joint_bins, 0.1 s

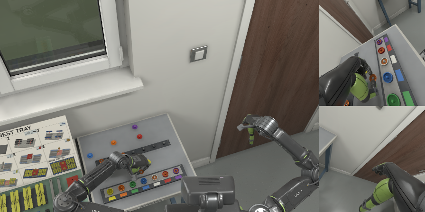R joints 97 63 -60 114 -101 98 -133, 452 -279 1039, 0 0 -100, 100 0 0, 96, tips 15 -12 123, 21 106 124, 4 106 125, -13 107 122, -28 104 102. L joints 110 75 -116 123 101 -46 -17, 393 225 840, 0 0 -100, -51 86 0, 9, tips 18 -29 107, 18 -62 108, 7 -44 66, -10 -41 59, -22 -41 54. Torso joints 293. Base. Camera -444 207 2406, 62 -5 -78, -8 -100 0

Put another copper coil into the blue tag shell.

128 128 128 128 128 128 128 255 128 128 128 128 128 128 128 128 128 128 128 128 128 128 128 126 129 128 131 127 128 124 0 128 128 128 128 128 128 128 128 128 128 128 128 128 128 128 128 128 128 128
